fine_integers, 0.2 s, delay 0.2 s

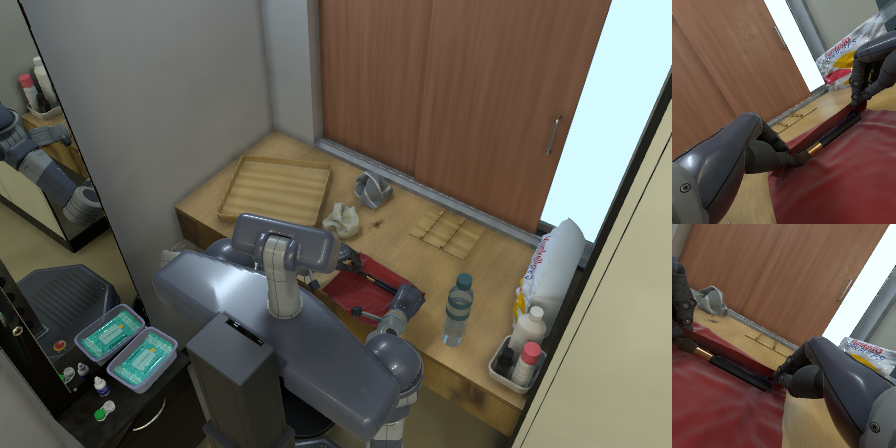R 512 -9 836, 61 21 -76, 78 0 63, 0, tips 16 52 122, 23 51 126, 4 48 126, -12 47 121, -28 49 109. L 519 171 832, 50 -40 -77, -74 27 -62, 0, tips 15 -41 126, 17 -53 126, 4 -48 126, -13 -47 122, -28 -49 109. Base. Camera -453 -498 2235, 55 43 -72, 60 -80 -1
51152,-857,83633,18173,19603,8635,0,1596,5182,12154,2315,5073,12584,416,4833,12590,-1239,4670,12112,-2795,4912,10944,51856,17057,83225,-15050,23251,-9559,0,1470,-4092,12597,1672,-5340,12616,419,-4809,12573,-1274,-4729,12167,-2760,-4862,10935,0,0,0

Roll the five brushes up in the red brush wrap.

50909,-937,82929,18084,19485,8716,0,1773,6404,11562,1958,3681,12015,428,4001,12179,-1239,4712,12113,-2769,4936,10943,51660,17199,82666,-14852,22999,-9867,0,1784,-6885,11518,1978,-3504,11920,493,-4139,12259,-1274,-4723,12168,-2799,-4912,10930,2,2,3
